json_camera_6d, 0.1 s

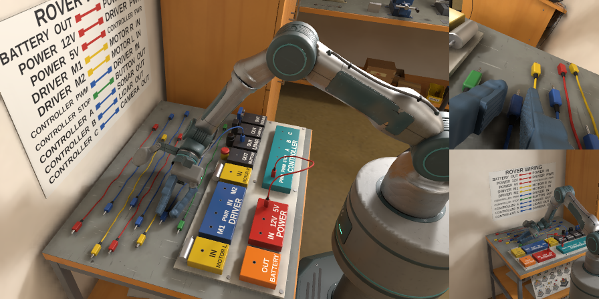R -164 164 886, -35 84 -41, -94 -34 11, 20. Base. Camera 726, 5 -76 -65
{"arm": {"position": [-0.164, 0.164, 0.886], "rotation": [0.047, -0.423, -0.905, -0.936, -0.335, 0.108], "gripper": 0.020}, "base": [0.000, 0.000, 0.000]}

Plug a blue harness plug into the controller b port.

{"arm": {"position": [-0.164, 0.166, 0.887], "rotation": [0.047, -0.421, -0.906, -0.936, -0.334, 0.107], "gripper": 0.000}, "base": [0.000, 0.000, 0.000]}
